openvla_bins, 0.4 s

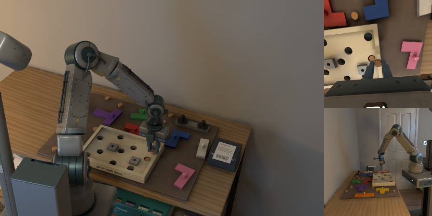R -35 171 1889, -5 80 60, 92 26 -28, 22. Base. Camera 1363, 6 -80 -59

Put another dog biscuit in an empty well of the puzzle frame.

73 155 106 125 156 150 43 128 128 128
